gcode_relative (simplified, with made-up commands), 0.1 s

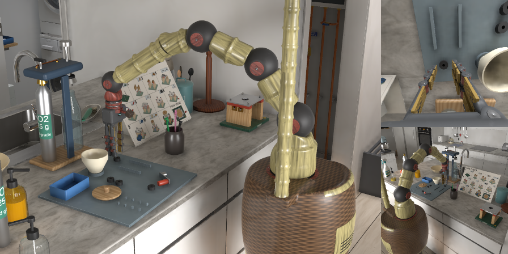R 716 184 64, 0 0 -100, -8 100 0, 40. Base. Camera -794 1714 990, 56 -75 -36, -80 -60 0

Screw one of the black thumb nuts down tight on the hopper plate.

G91 G1 X0.4 Y0.4 Z-6.8
